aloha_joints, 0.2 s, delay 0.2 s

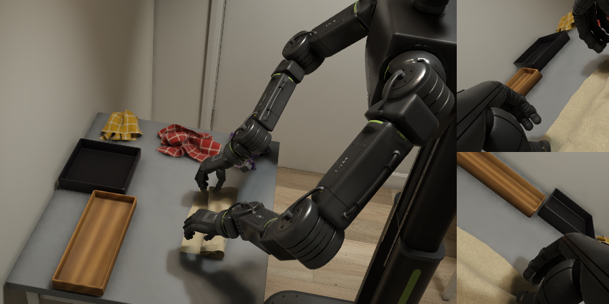R joints 38 25 -91 87 2 -57 94, 439 -31 60, -2 12 -99, 100 0 -2, 15, tips 13 26 104, 18 53 105, 3 55 105, -10 53 102, -23 55 92. L joints 41 45 -101 94 -28 -33 106, 433 139 66, 16 -17 -97, -92 34 -21, 21, tips 13 -24 104, 18 -57 105, 3 -58 105, -11 -56 102, -23 -57 92. Torso joints 913. Base. Camera 336 1093 1111, 5 -78 -63, -98 -14 11
[0.717, 0.790, -1.757, 1.640, -0.482, -0.572, 1.856, 0.26, 0.013, -0.024, 0.104, 0.018, -0.057, 0.105, 0.003, -0.058, 0.105, -0.011, -0.056, 0.102, -0.023, -0.057, 0.092, 0.665, 0.428, -1.585, 1.524, 0.034, -0.995, 1.644, 0.19, 0.013, 0.026, 0.104, 0.018, 0.053, 0.105, 0.003, 0.055, 0.105, -0.010, 0.053, 0.102, -0.023, 0.055, 0.092, 0.913, 0.000, 0.000, 0.000]

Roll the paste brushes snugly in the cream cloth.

[0.810, 0.641, -1.805, 1.577, -0.076, -0.726, 1.753, 0.18, 0.013, -0.026, 0.104, 0.018, -0.054, 0.105, 0.003, -0.054, 0.105, -0.011, -0.053, 0.102, -0.023, -0.054, 0.092, 0.700, 0.399, -1.576, 1.440, 0.154, -0.945, 1.573, 0.13, 0.013, 0.029, 0.104, 0.018, 0.050, 0.105, 0.003, 0.052, 0.105, -0.010, 0.052, 0.102, -0.023, 0.054, 0.092, 0.913, 0.000, 0.000, 0.000]
